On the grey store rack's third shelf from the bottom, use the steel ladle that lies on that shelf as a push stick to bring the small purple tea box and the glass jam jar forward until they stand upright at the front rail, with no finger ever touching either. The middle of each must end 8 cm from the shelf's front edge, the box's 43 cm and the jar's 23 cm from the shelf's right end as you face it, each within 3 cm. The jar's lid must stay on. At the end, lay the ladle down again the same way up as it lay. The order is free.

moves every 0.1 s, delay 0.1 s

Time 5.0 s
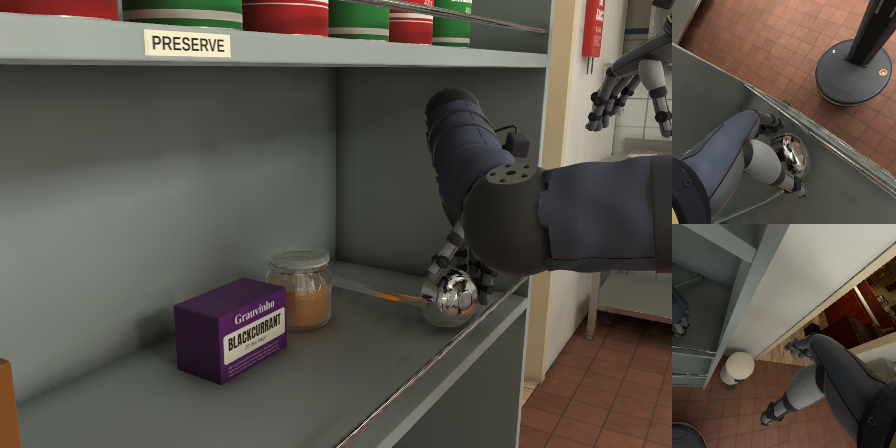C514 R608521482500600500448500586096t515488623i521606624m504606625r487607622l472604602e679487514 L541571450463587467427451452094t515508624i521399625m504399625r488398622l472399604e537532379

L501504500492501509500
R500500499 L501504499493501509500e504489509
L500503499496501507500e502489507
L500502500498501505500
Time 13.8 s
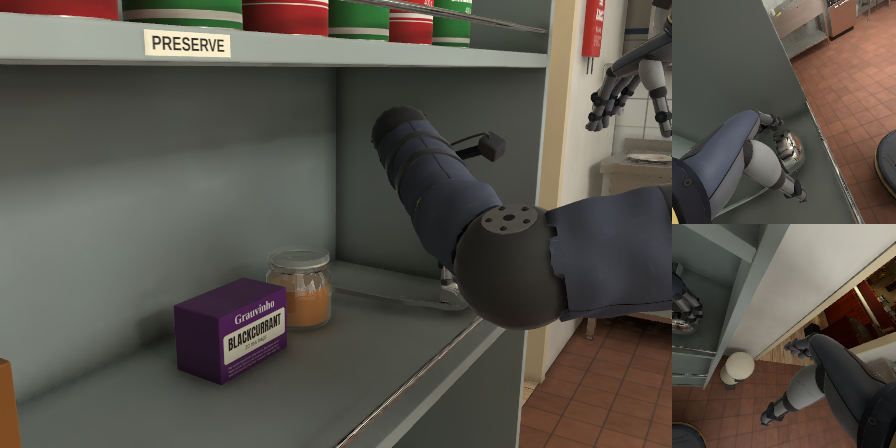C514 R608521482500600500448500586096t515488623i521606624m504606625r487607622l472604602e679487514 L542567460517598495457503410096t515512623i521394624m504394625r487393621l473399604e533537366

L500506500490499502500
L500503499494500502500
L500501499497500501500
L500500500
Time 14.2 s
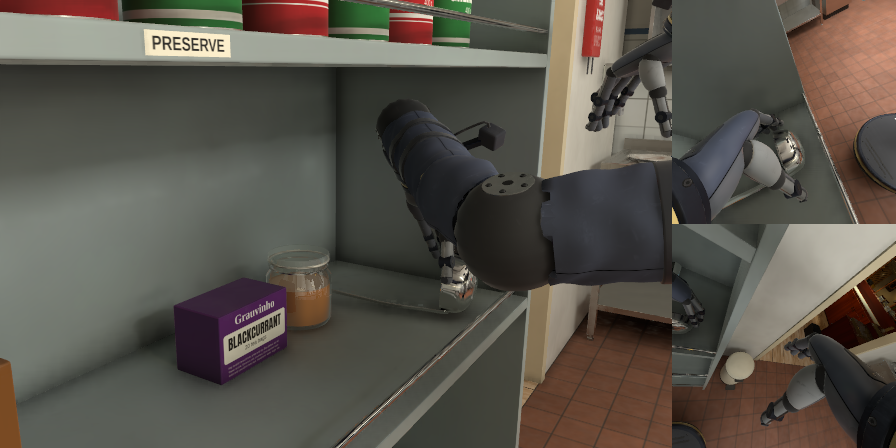C514 R608521482500600500448500586096t515488623i521606624m504606625r487607622l472604602e679487514 L542569460513597480458487410096t515512623i521394624m504393625r487393621l473399604e535533372

hold
hold
hold
hold
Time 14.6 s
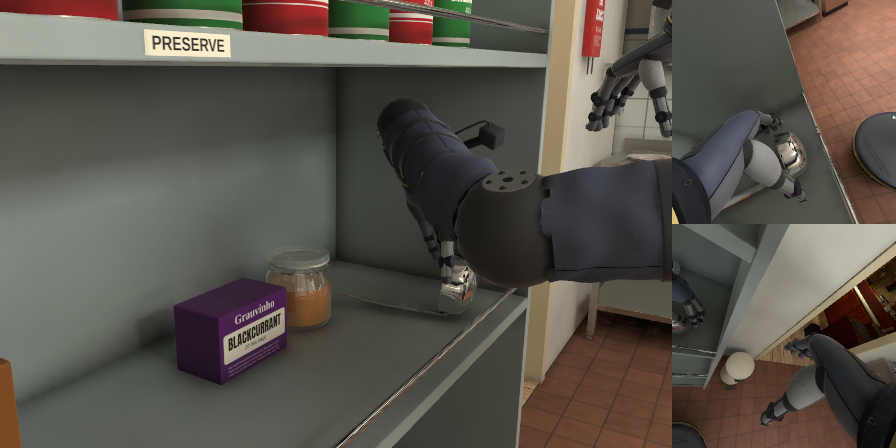C514 R608521482500600500448500586096t515488623i521606624m504606625r487607622l472604602e679487514 L542569460513597479458486410096t515512623i521394624m504393625r487393621l473399604e535533373

hold
hold
L500501501499500500500
L500503502498499501500
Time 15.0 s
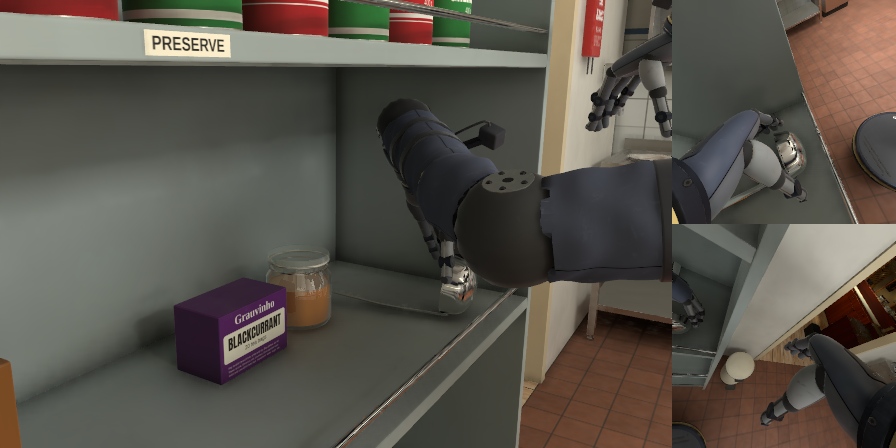C514 R608521482500600500448500586096t515488623i521606624m504606625r487607622l472604602e679487514 L542569460513597479458486410096t515512623i521394624m504393625r487393621l473399604e535533373

L501505504497499502500
L501507505496499502500
L501512504497499501500
L501517501
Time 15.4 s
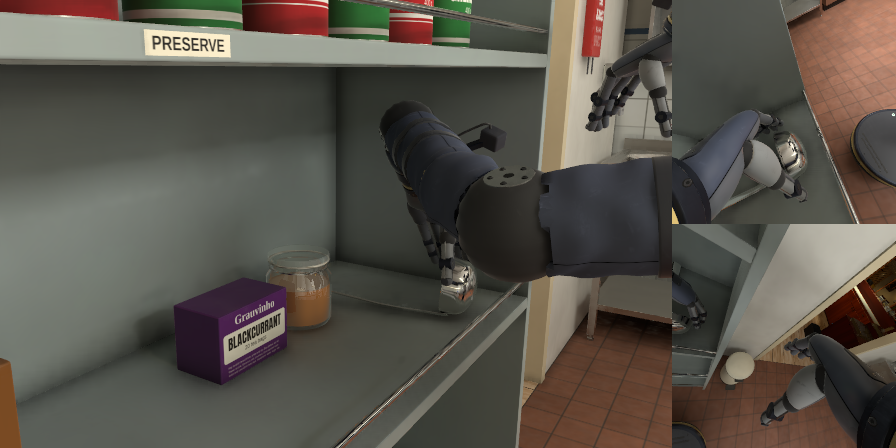C514 R608521482500600500448500586096t515488623i521606624m504606625r487607622l472604602e679487514 L542571461512596475459482411096t515512623i521394624m504393625r487393621l473399604e536532376

L500517500
L499512499
L500508499e500502499
L501505500e499498499
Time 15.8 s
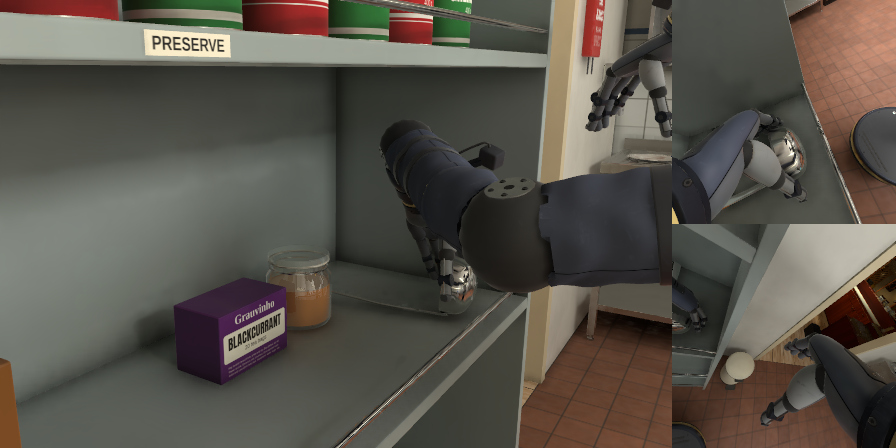C514 R607521482500600500448500586096t515488623i521606624m504606625r487607622l472604602e679487514 L542577461512596474460481410096t515512623i521394624m504393625r487393621l473399604e537535376

L501502500e499498500
L500501500e500501500
hold
hold
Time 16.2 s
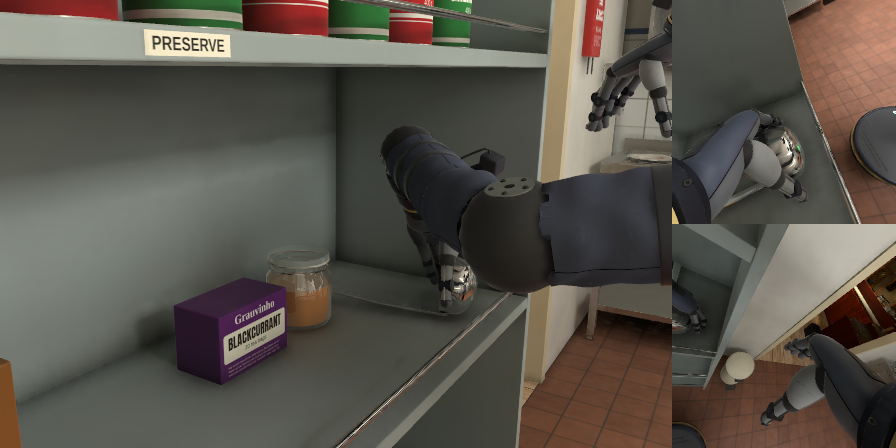C514 R608521482500600500448500586096t515488623i521606624m504606625r487607622l472604602e679487514 L542579461511596474460480410096t515513623i521394624m504393625r487393621l473399604e536535376

hold
Lt500495501i500505501m500505500r500505500l500505503
hold
Lt500496501i500506501m500505500r500505500
Li500506500m500505500r500505500l500503501
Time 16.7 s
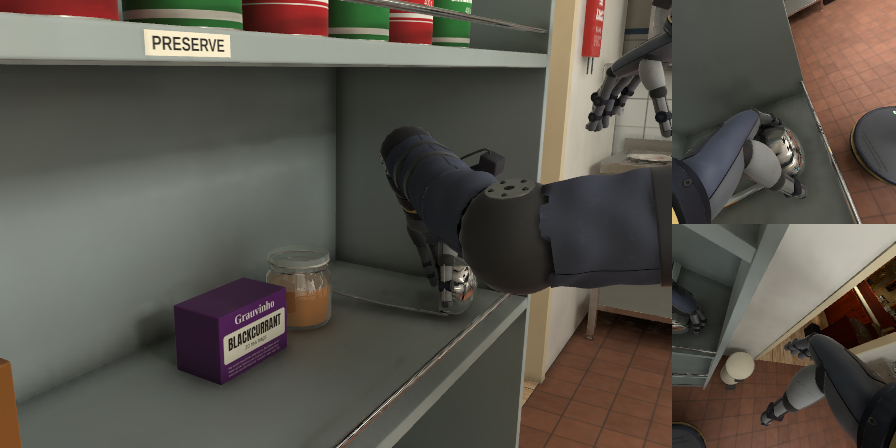C514 R608521482500600500448500586096t515488623i521606624m504606625r487607622l472604602e679487514 L542579461511596474460481410095t515509624i521399625m504398625r487398621l472403606e536535376

Li500506500m500505500r500505500l500502501
Li500505500m500505500r500505500l500502501
Li500505500m500505500r500505500l500509502
Li500505500m500505500r500505500l500503501
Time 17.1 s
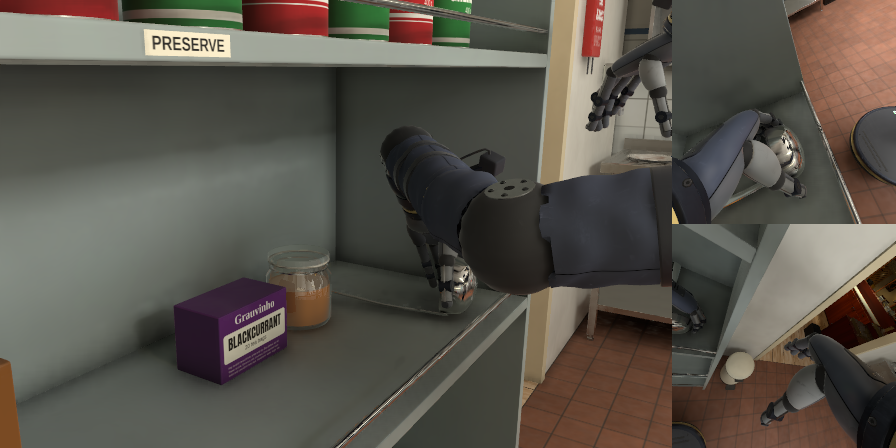C514 R608521482500600500448500586096t515488623i521606624m504606625r487607622l472604602e679487514 L542579461511596474460481410089t515509624i521406625m504403625r488403621l472406607e536535376

Li500505500m500505500r500505500l500504501
Li500505500m500505500r500505500l500506500
Li500505500m500505500r500505500l500507501
Li500505500m500505500r500505500l500505500
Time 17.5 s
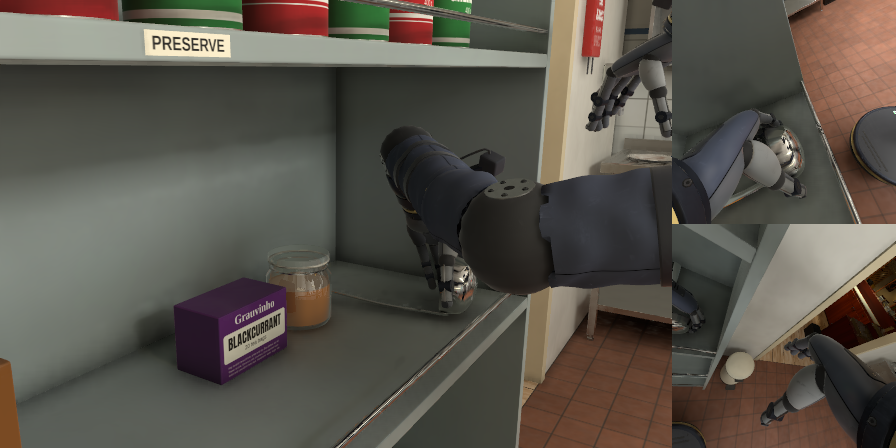C514 R608521482500600500448500586096t515488623i521606624m504606625r487607622l472604602e679487514 L542579461511596474460481410083t515509624i521412625m504409625r488410621l473415609e536535376

Li500505500m500505500r500505500l500505500
Li500505500m500505500r500505500
Li500501500m500505500r500505500l500505500
Lm500505500r500505500l500505500
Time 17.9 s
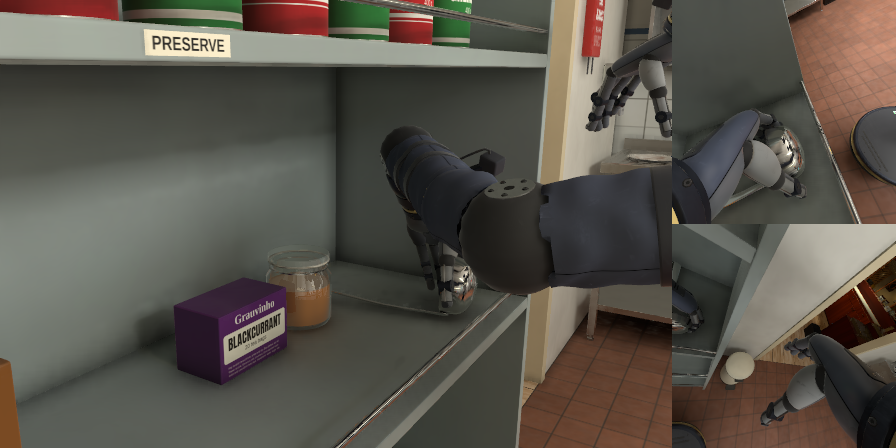C514 R608521482500600500448500586096t515488623i521606624m504606625r487607622l472604602e679487514 L542579461511596474460481410078t515509624i521417625m504415625r488416621l473421609e536535376

Lt500492502i500503500m500501500r500505500l500498500
Lt500480503i500509499m500503499
Lt501468503i500515499m500506499
Lt501467501i500518498m500509498
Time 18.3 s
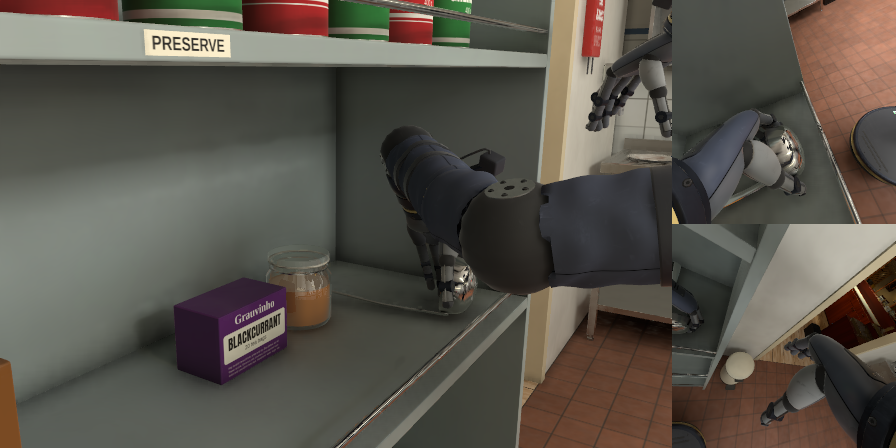C514 R608521482500600500448500586096t515488623i521606624m504606625r487607622l472604602e679487514 L542579461511596474460481410073t515504625i521417625m504415625r488421621l472420609e536535376

Li499519498m500511498r500501500
Lt500474501i499521498m500512498
Lm500513498
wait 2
L500500500501500500500
L500500499503500499500
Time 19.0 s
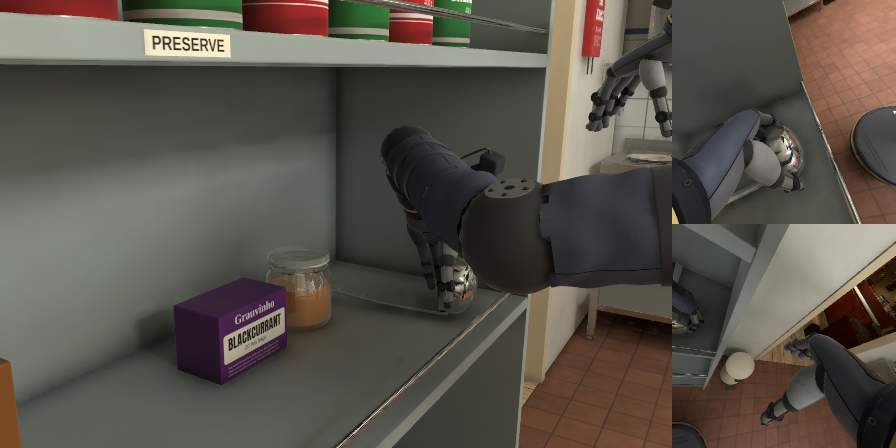C514 R608521482500600500448500586096t515488623i521606624m504606625r487607622l472604602e679487514 L543579461511596474460481410069t515500625i521417625m504415625r488422621l473420609e536535376

L500499499506501498500
L500498498509502497500
L500497497512501496500
L500497497514501495500
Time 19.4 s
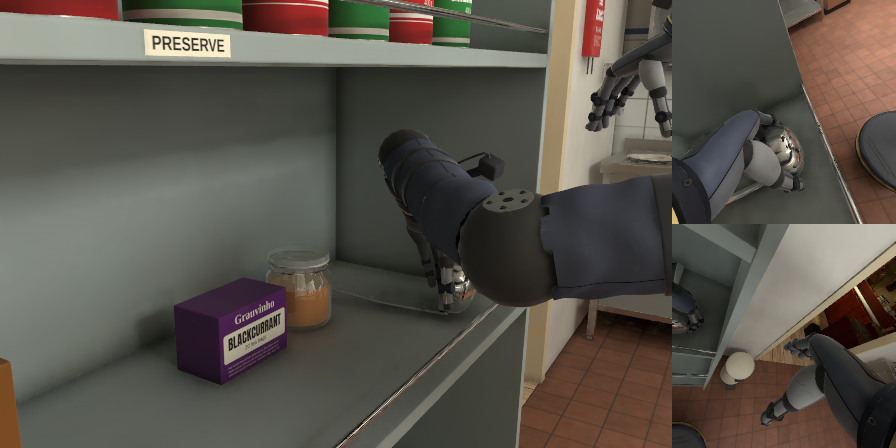C514 R608521482500600500448500586096t515488623i521606624m504606625r487607622l472604602e679487514 L543578461514597482458489410069t515500625i521417625m504415626r488422621l473420609e535537372

L500497497515502494500
L500498497515502494500
L500499497515502494500
L500500498514502495500
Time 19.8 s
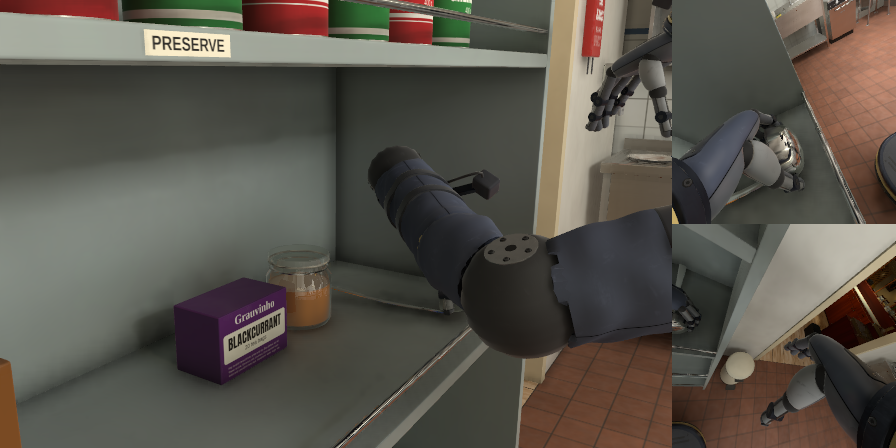C514 R608521482500600500448500586096t515488623i521606624m504606625r487607622l472604602e680487514 L543577461521598502456512411069t515500625i521417625m504415626r488422621l473420609e535545363

L500500498512502496500
L501500498511502496500
L501500498508501497500
L500500499504500498500
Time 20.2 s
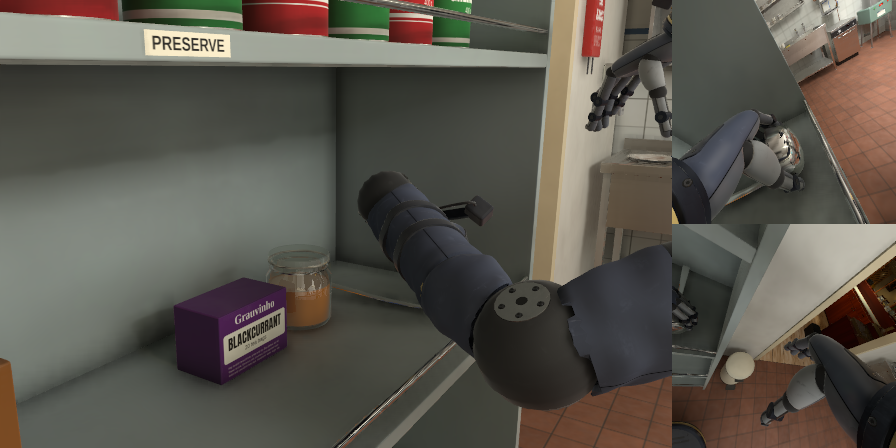C514 R607521482500600500448500586096t515488623i521606624m504606625r487607622l472604602e680487514 L543577461528594519455531416069t515500625i521417625m504415626r488422621l473420609e536552358

L500499500502500499500
hold
hold
hold
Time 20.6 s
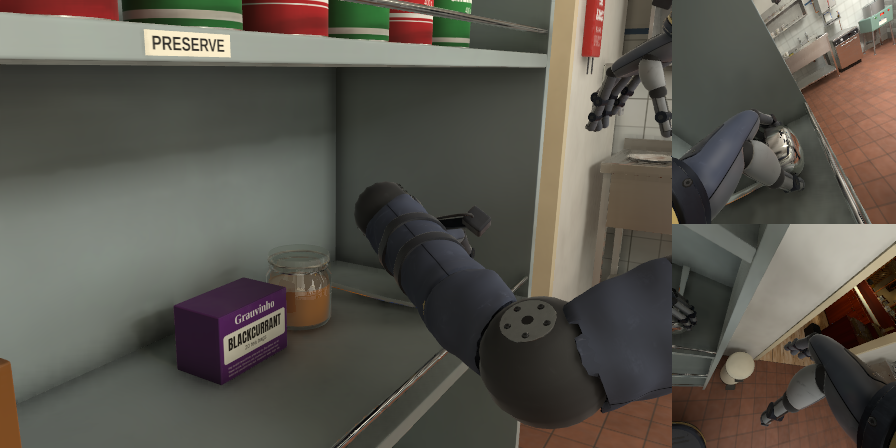C514 R608521482500600500448500586096t515488623i521606624m504606625r487607622l472604602e679487514 L543577461530592523456535418069t515500625i521417625m504415626r488422621l473420609e537554356

Lt500487501i500510499m500506499
Lt501500500i500501500m500501500
Lt500501500i500499500m500498500r500498500l500498500
Lt500502500i500497500m500497500r500497500l500497500
Lt500502500i500496500m500496500r500495500l500496500
Lt500506499i500488500m500488500r500488500l500489498
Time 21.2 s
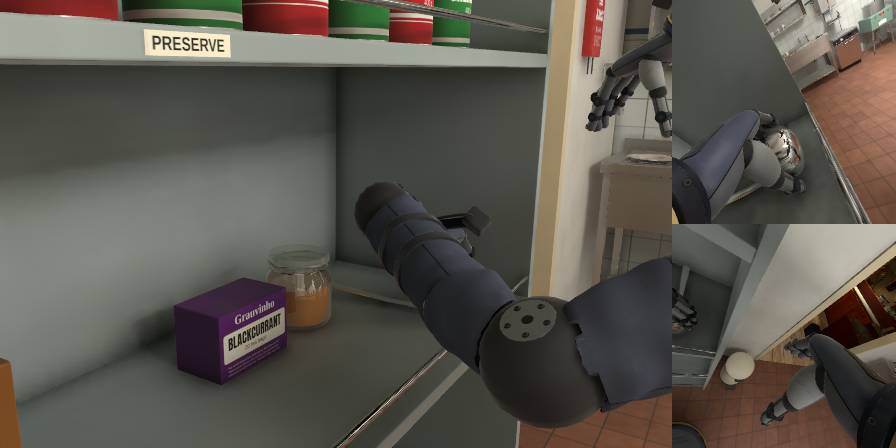C514 R608521482500600500448500586096t515488623i521606624m504606625r487607622l472604602e679487514 L543577461530592523456535418076t515504625i521414625m504413626r488420621l472417609e537554356

Lt500508499i500484500m500486500r500480500l500483495
Li500488500r500482500l500485495
Lt500502499
Lt500498500i500501500
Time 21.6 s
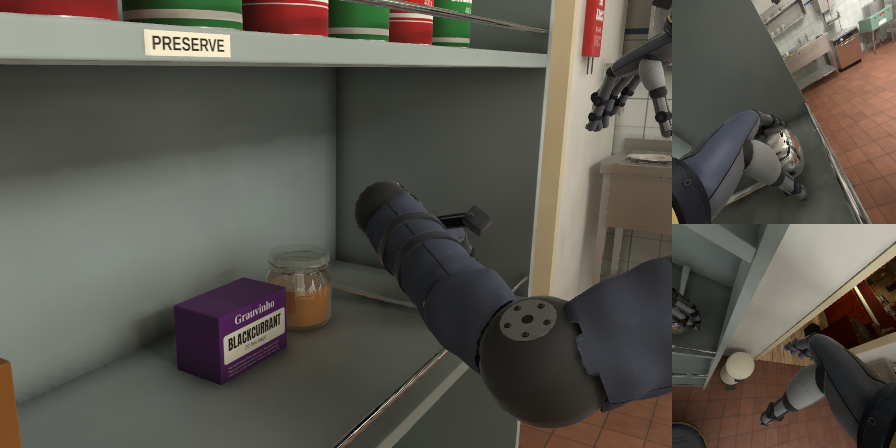C514 R608521482500600500448500586096t515488623i521606624m504606625r487607622l472604602e679487514 L543577461530592523456535418096t515512623i521398625m504399626r488400622l472400605e537553356

L500500500499500500500t500501500i500496499m500495500r500494500l500496498
L500500500497500501500
L500500500495499502500
L500501499492498503500e495487504
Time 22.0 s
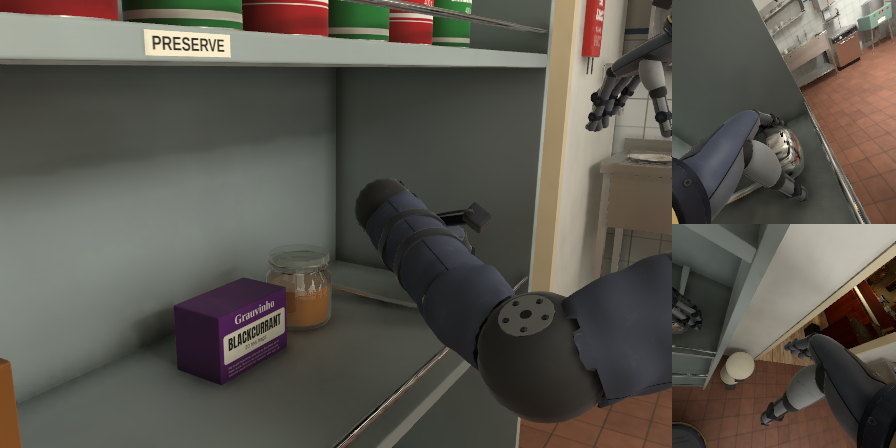C514 R608521482500600500448500586096t515488623i521606624m504606625r487607622l472604602e679487514 L543577461529593521456532417096t515512623i521395624m504394626r488393622l472396603e537553357

L500501499488498503500
L499501499485498504500
L500501499485498505500
L500500500487498505500
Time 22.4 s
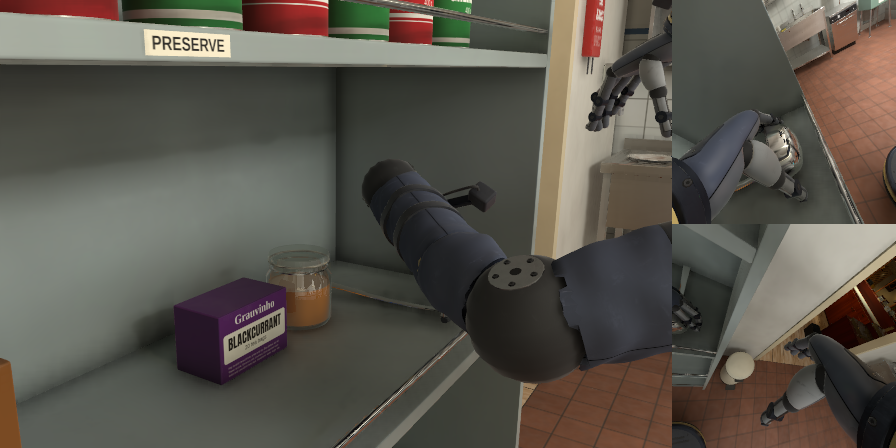C514 R608521481500600500448500586096t515488623i521606624m504606625r487607622l472604602e679487514 L543578460524597504457514411096t515512623i521394624m504394626r488393622l472396602e535547360

L500500500490498503500
L499500499493498502500
hold
L500500500499500501500
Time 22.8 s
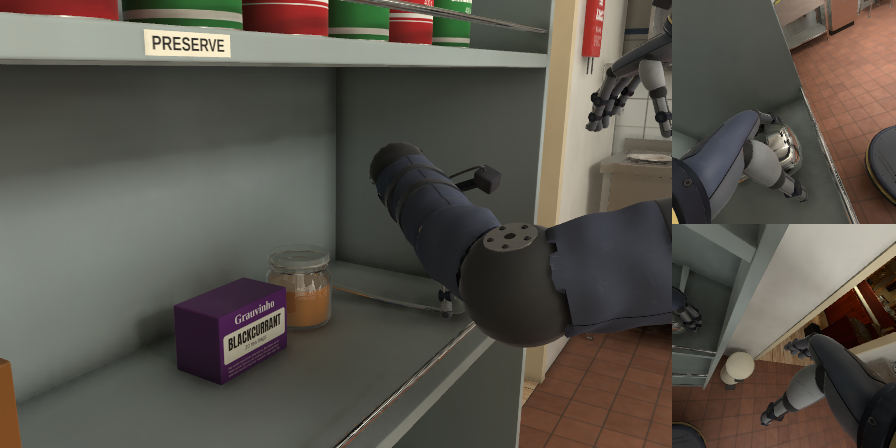C514 R608521482500600500448500586096t515488623i521606624m504606625r487607622l472604602e679487514 L542578459519598492459500409096t515512623i521394624m504394626r488393622l472396602e534542365

hold
hold
hold
hold
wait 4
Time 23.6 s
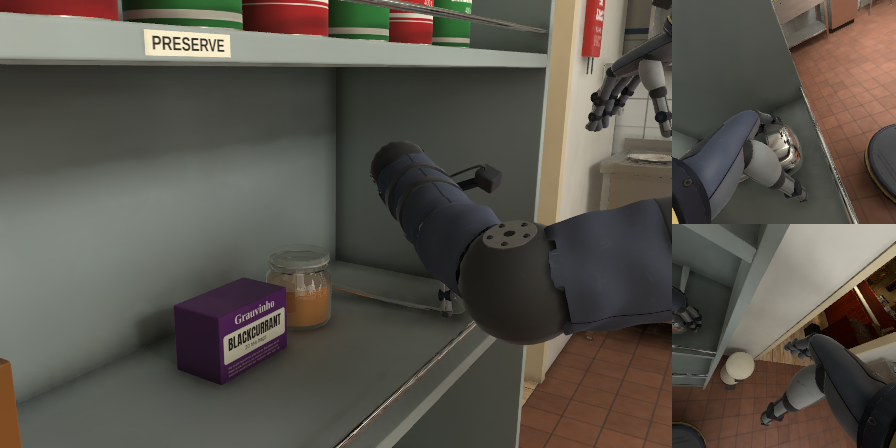C514 R608521482500600500448500586096t515488623i521606624m504606625r487607622l472604602e679487514 L542578459519598492459500409096t515512623i521394624m504394626r488393622l472396602e534541365

L500501500
L500502500
L501503500
L501504500
L501503501
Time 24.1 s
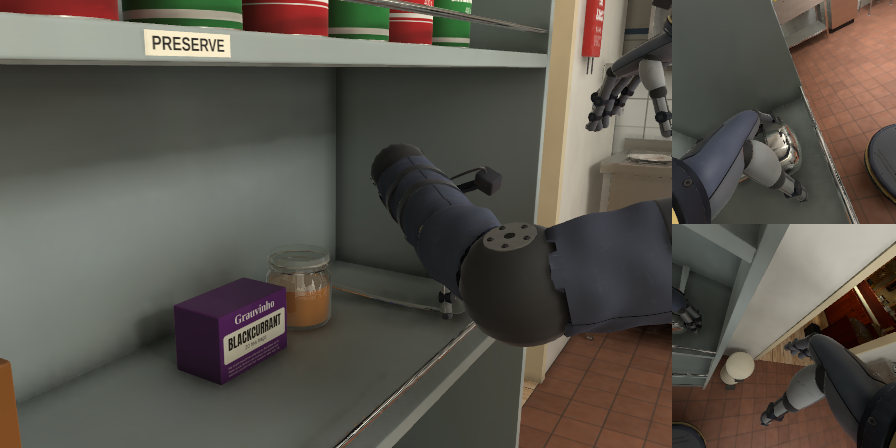C514 R608521482500600500448500586096t515488623i521606624m504606625r487607622l472604602e679487514 L543579459519598492459500409096t515512623i521394624m504394626r488393622l472396602e535542365

L500503501
L500502500i500501500
hold
Lt500491502i500505502m500504500r500504500l500503502
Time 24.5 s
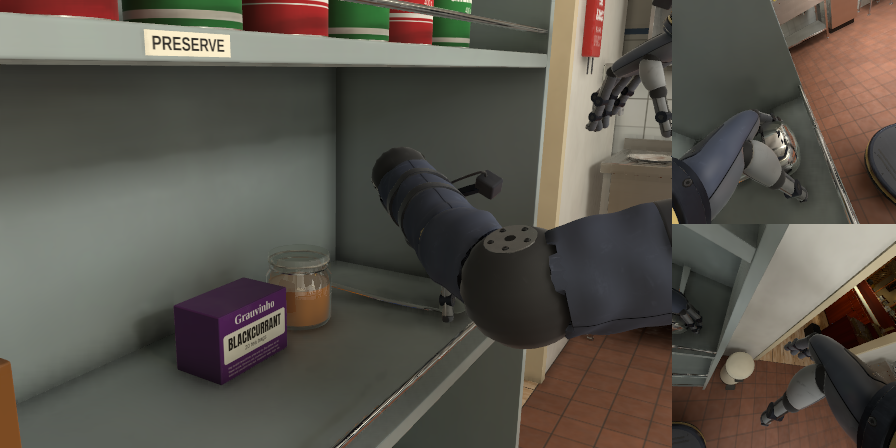C514 R608521482500600500448500586096t515488623i521606624m504606625r487607622l472604602e680487514 L543580459519598492459500409096t515513623i521394624m504394626r488393622l472396602e535542366

Li500504501m500505499r500505500
Lt500491501l500503502
Lt499500500i499500500m500504500r500505500l500504502
Lm500506500r500505500
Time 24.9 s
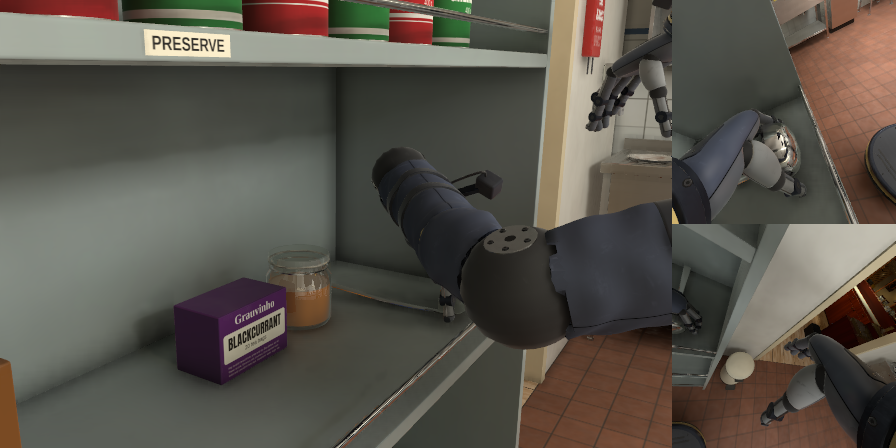C514 R608521482500600500448500586096t515488623i521606624m504606625r487607622l472604602e679487514 L543580459519598492459500409093t515507624i522397625m504399625r488398622l472399604e535542365

Lt500501500r500505500l500504502
Li500499500m500505500r500505500l500505502
Lm500505500r500505500l500505502
Lt500499501m500505500r500505500
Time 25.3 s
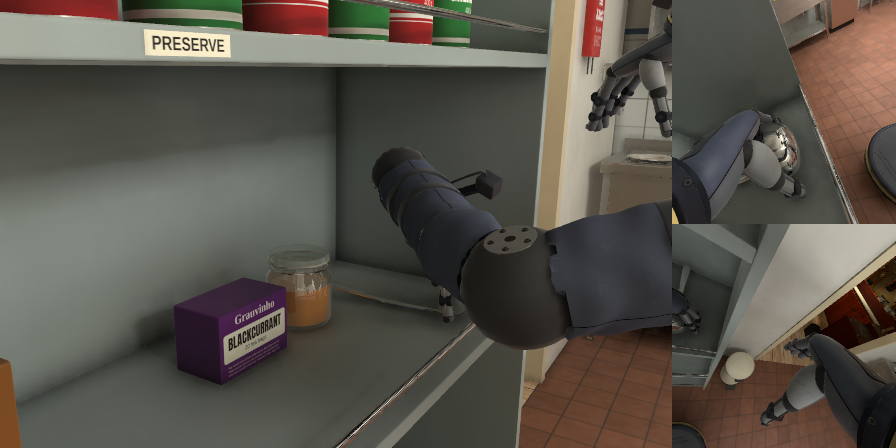C514 R608521481500600500448500586096t515488623i521606624m504606625r487607622l472604602e679487514 L543580459519598492459500409094t515508624i521395624m504405625r488405622l472406607e535542365

Lm500505500r500505500l500506501
Lm500505500r500505500l500508501
Lm500505500r500505500
Lm500505500r500505500l500506500
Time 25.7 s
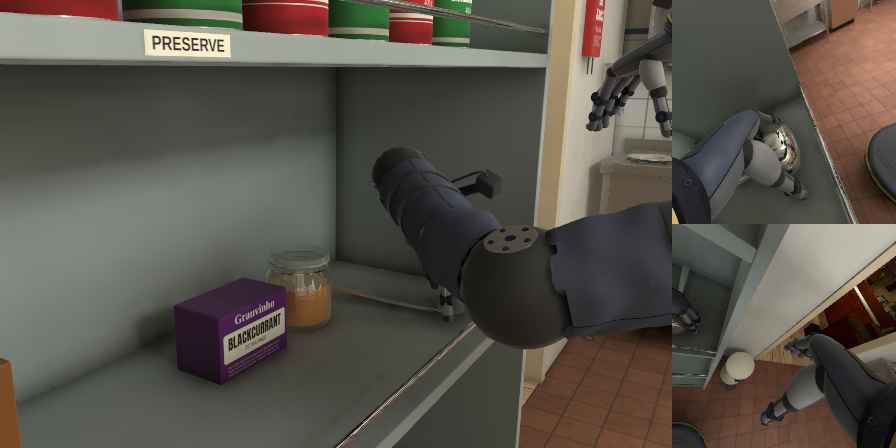C514 R608521481500600500448500586096t515488623i521606624m504606625r487607622l472604602e679487514 L543580459519598492459500409093t515511624i521395624m504411625r488411622l473414609e535542365

Lm500505500r500505500l500505500
Lm500505500r500505500l500505500
Lm500505500r500505500l500505500
Lm500505500r500505500l500505500
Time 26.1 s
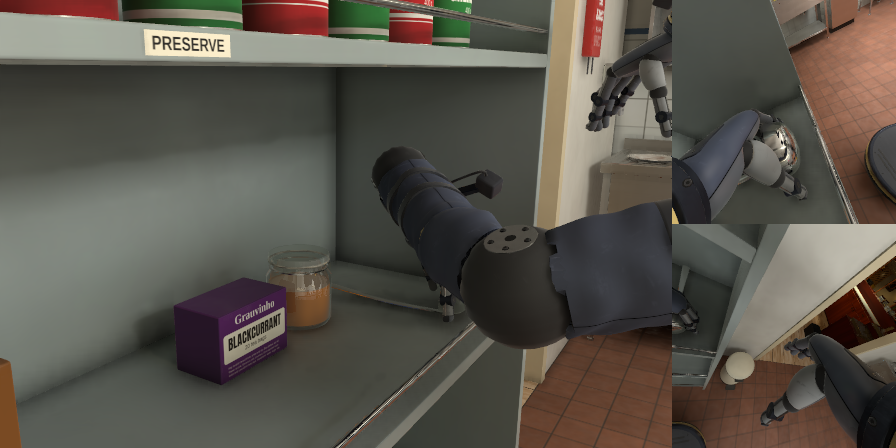C514 R608521481500600500448500586096t515488623i521606624m504606625r487607622l472604602e679487514 L543580459519598492459500409089t515510624i521395624m504417625r488417622l473421609e535542365

Li500501500m499500500r500496500l500501501
Lt500485503i500507502m500502499r500492500l500486500
Lt500473504i500513503m500505499
Lt501464503i499516504m500508499
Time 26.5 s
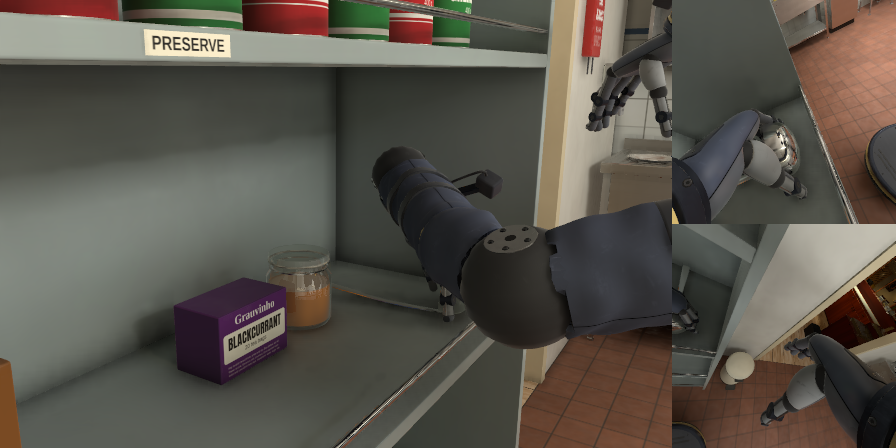C514 R608521482500600500448500586096t515488623i521606624m504606625r487607622l472604602e679487514 L543580459519598492459500409085t515507624i521397625m504419625r488413622l472415610e535542365

Lt501469502i499516503m500509498
Lt501473502
Lt500478501i499516503m501511497
Li499513502m501513497
hold
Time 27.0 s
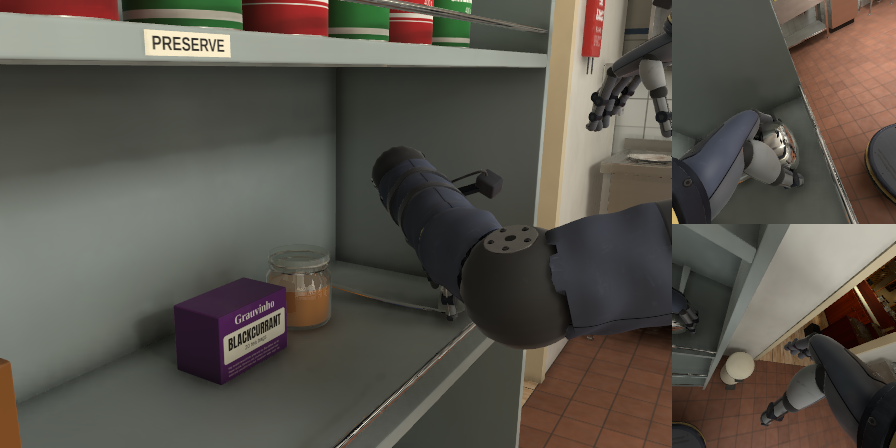C514 R608521481500600500448500586096t515488623i521606624m504606625r487607622l472604602e679487514 L543580459519598492459500409070t516495626i522402626m504418625r488411622l473411609e535542365

L500499500
L501496500
L501489499
L502483499
L503479501504497500500
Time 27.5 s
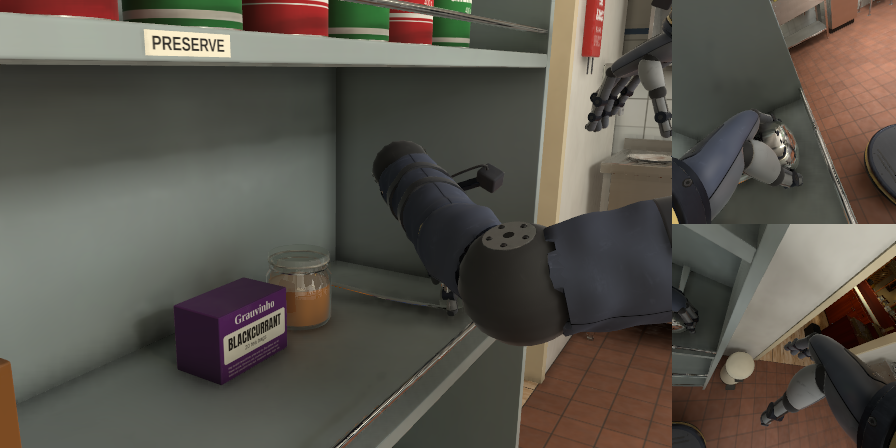C514 R607521482500600500448500586096t515488623i521606624m504606625r487607622l472604602e679487514 L543577459519598492459500409069t515495626i521402626m504417625r488411622l473411609e534542365

L503478504507492500500e495493488
L501477507510489500500
L499476509512487501500
L498477511513487501500
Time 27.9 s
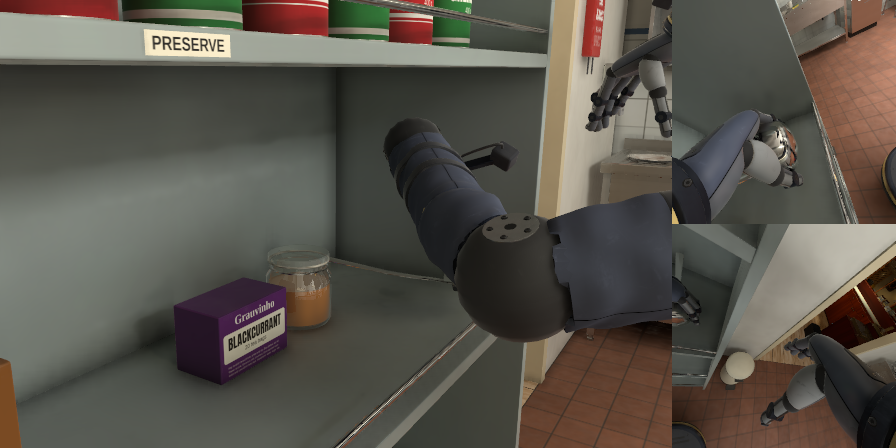C514 R608521482500600500448500586096t515488623i521606624m504606625r487607622l472604602e680487514 L544568462519598505470510405069t515495626i521402626m504417625r488411622l473411609e533539361

L496477511513486500500
L493479511513486499500
L490481511513486499500
L488483510513486499500
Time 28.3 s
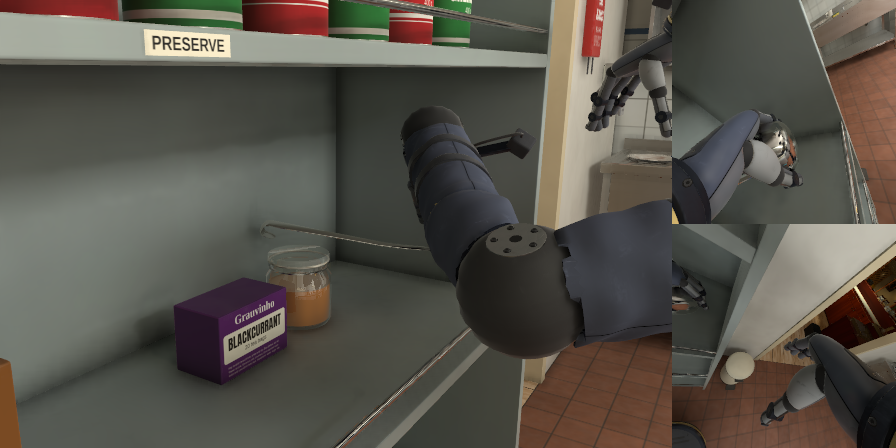C514 R608521482500600500448500586096t515488623i521606624m504606625r487607622l472604602e679487514 L541559468516595527490528405069t515495626i521402626m504417625r488411622l473411609e532539356

L487485510513486498500
L485486510513485498500
L483486510512485498500
L482487510512486497500
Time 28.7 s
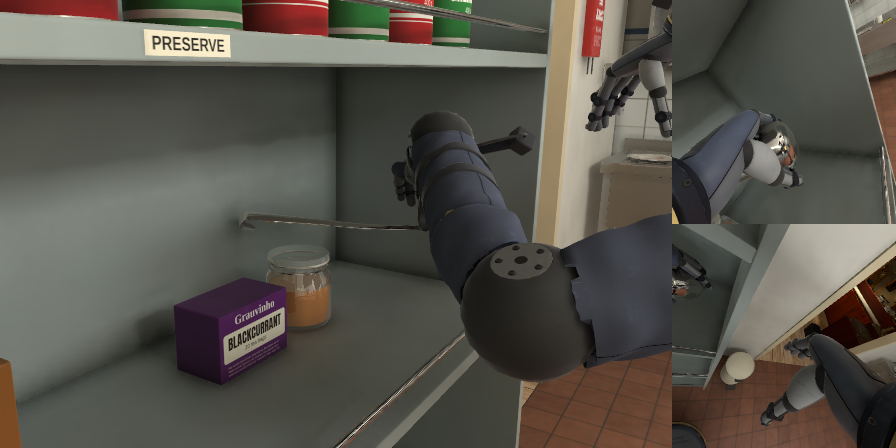C514 R607521482500600500448500586096t515488623i521606624m504606625r487607622l472604602e679487514 L535552473511588547511546412069t515495626i521402626m504417625r488411622l473411609e532542352

L482488510513486497500
L481489510513486497500
L480488510513486497500
L479488511512486497500
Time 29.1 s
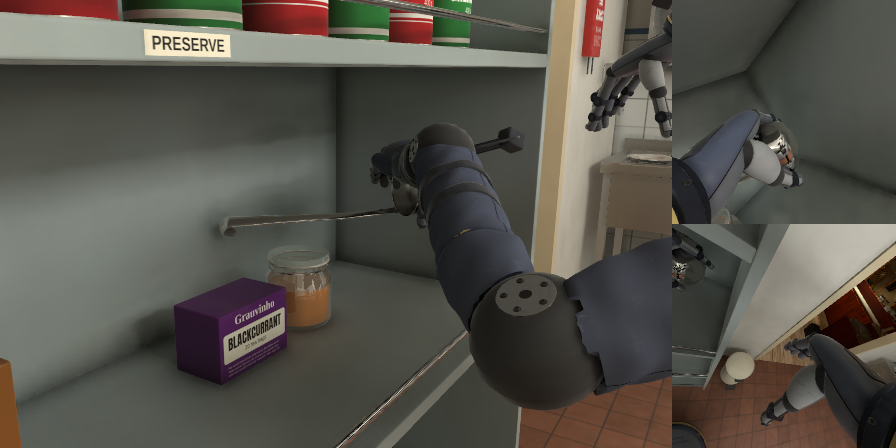C514 R607521482500600500448500586096t515488623i521606624m504606625r487607622l472604602e679487514 L527546478504577564531559426069t515495626i521402626m504417625r488411622l473411609e534548352

L479489512512486497500
L479489512513486496500t499483501i499510503m500513498
L478490512513486496500
L478491512513486497500
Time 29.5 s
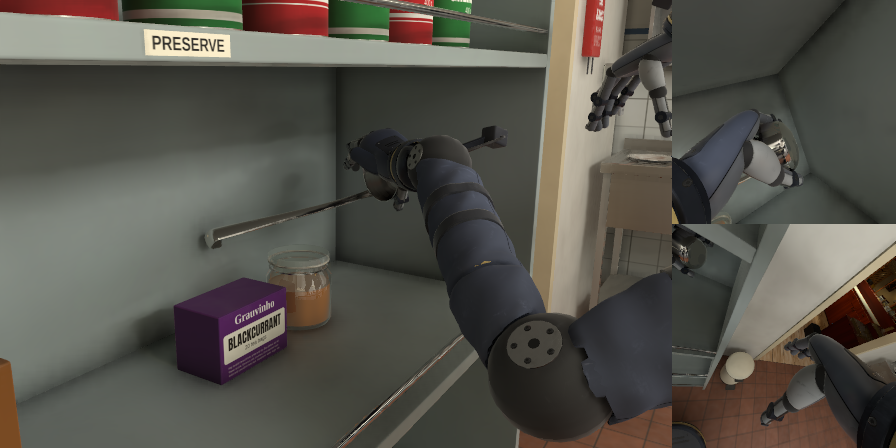C514 R608521482500600500448500586096t515488623i521606624m504606625r487607622l472604602e679487514 L517541484495564577548569446072t515495626i521400626m504417626r488411622l473411609e540558359

L479492512513487497500
L480493512514487496500i499516503m501511498
L481494512514487496500
L484496510512488496500
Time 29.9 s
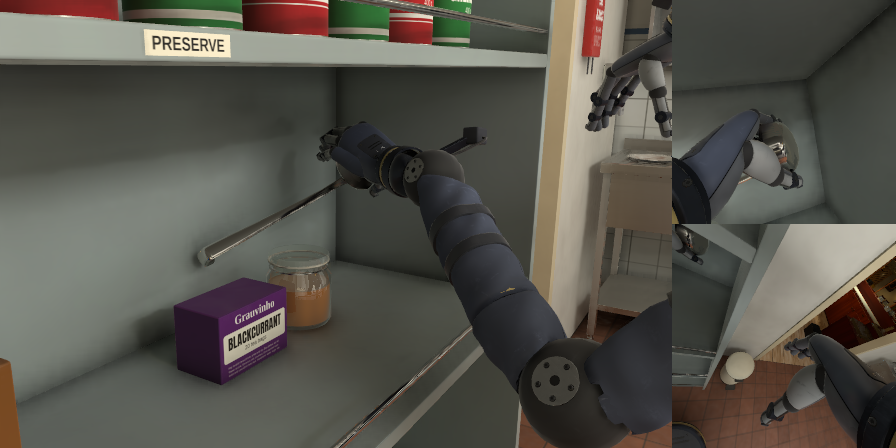C514 R607521482500600500448500586096t515488623i521606624m504606625r487607622l472604602e679487514 L508537489483549586561574470073t514497626i521400626m504418626r488411622l473411609e550568370

L487498508510490496500
L492499506507493497500e520506521
L496499504504496498500e511502512
L498499501502498500500e505500505
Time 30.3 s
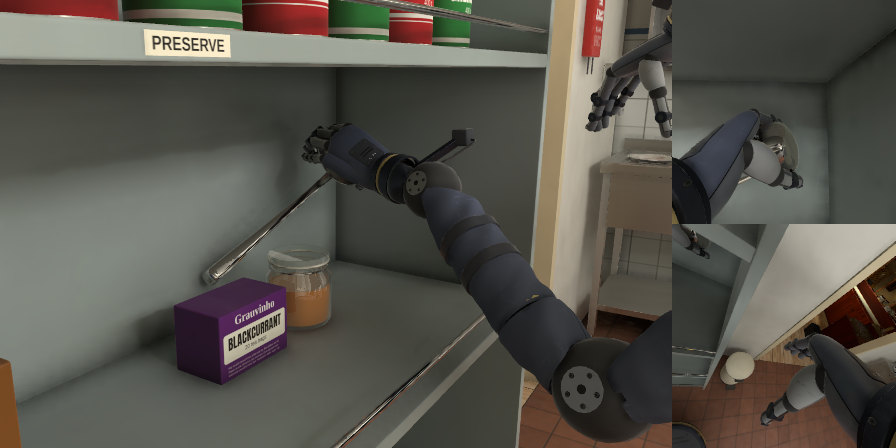C514 R608521482500600500448500586096t515488623i521606624m504606625r487607622l472604602e679487514 L503536493475539589567573487072t514497626i521401626m504418626r488411622l473411609e562573382

Le502500502
hold
L500499500500499500500
L500499500
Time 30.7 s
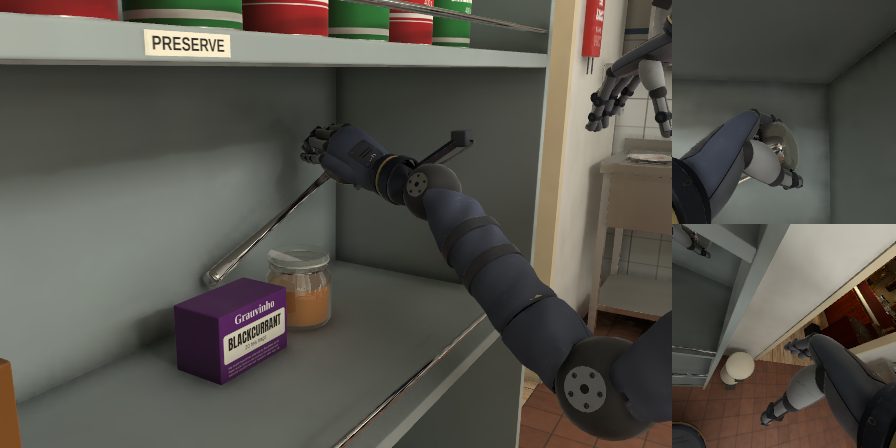C514 R607521482500600500448500586096t515488623i521606624m504606625r487607622l472604602e679487514 L502536493474537589567573489072t514497626i521401626m504418626r488411622l473411609e563574383

Lt501481501i499512502m500512497
hold
L499499500500499499500
L497499502502497498500e503499505
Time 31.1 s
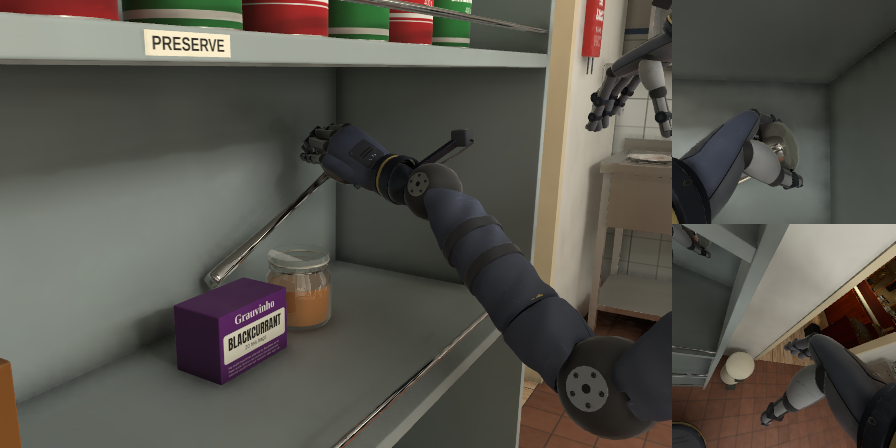C514 R608521482500600500448500586096t515488623i521606624m504606625r487607622l472604602e679487514 L502536493473537589568573490071t514496626i521402626m504418626r488411622l473411609e564574384

L495499504504494496500
L493500506506492494500e517499520
L492501507507490492500e521496524
L493499505507489492500e522495525
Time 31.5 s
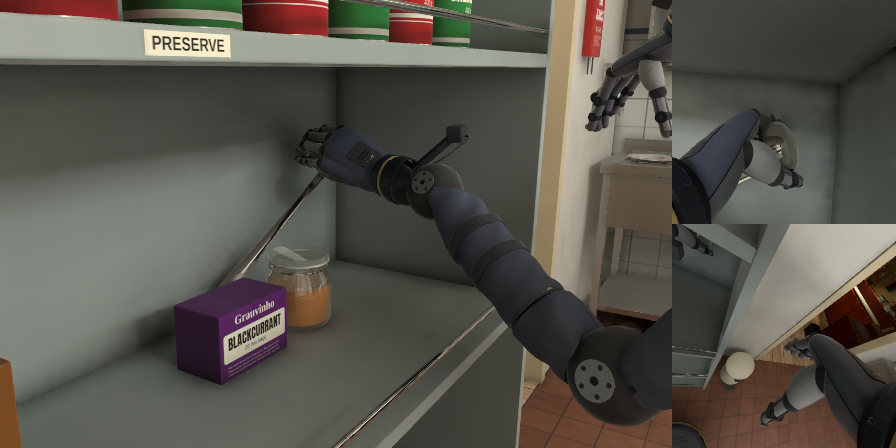C514 R608521482500600500448500586096t515488623i521606624m504606625r487607622l472604602e679487514 L499536495468534588573568501071t514496626i521402626m504418626r488411622l473411609e568573389

L501499500505491494500e516500514
L510500494502494497500e508506499
L517499491e504510492
L520499491500498500500e503511490
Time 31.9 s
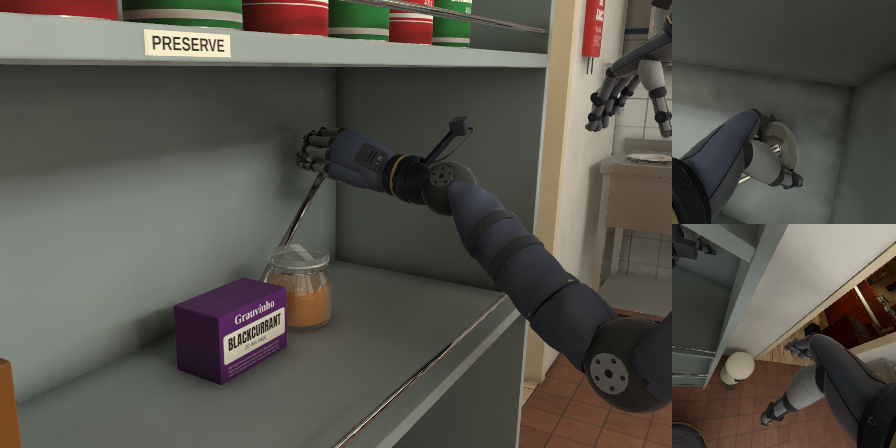C514 R608521482500600500448500586096t515488623i521606624m504606625r487607622l472604602e679487514 L501536494461531586577562513071t514496626i521402626m504418626r488411622l473411609e574573395

L522500492500497500500e502510490
L524499492500496499500e502508490
L524499492499496499500e501507491
L524499493499497500500t503482501e500507491
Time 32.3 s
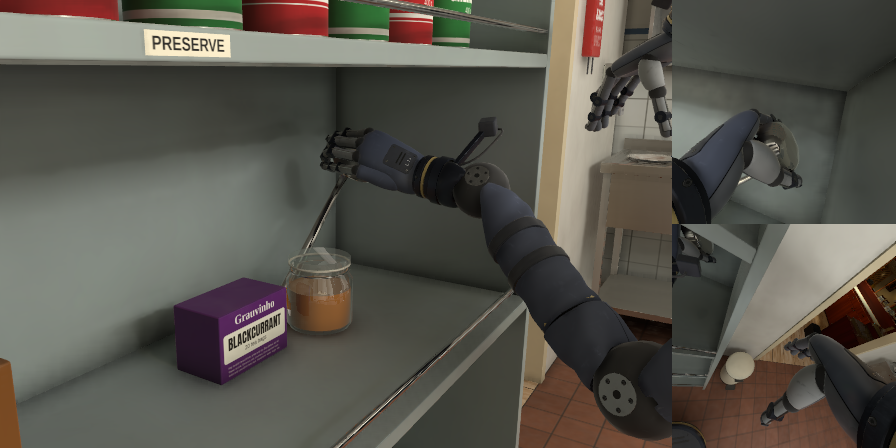C514 R607521482500600500448500586096t515488623i521606624m504606625r487607622l472604602e679487514 L510536491457531585577562516071t513496626i520402626m505417626r488411622l473411609e575578390

L524499493500497500500e500506492
L523499493500496500500e499504493
L524500493499496499500e498503493
L524500494499497499500e497502494
